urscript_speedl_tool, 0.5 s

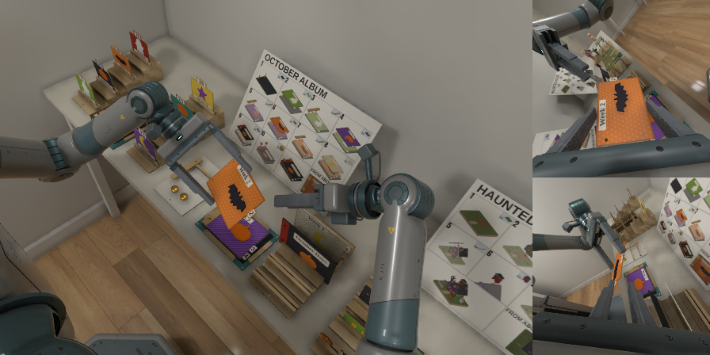R 76 667 474, -69 61 38, 72 60 34, 30. L -53 726 562, 69 56 -45, -72 61 -35, 109. Base. Camera 922, 4 78 63, 100 -5 0

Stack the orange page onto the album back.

speedl(in_tool([-0.065, 0.121, -0.073, -0.28, -0.14, -0.63]), a=5) # right
rq_move(194) # right
speedl(in_tool([-0.068, 0.052, 0.055, -0.21, -0.15, -0.66]), a=5) # left
rq_move(46) # left
set_base([0.000, 0.000, 0.000])
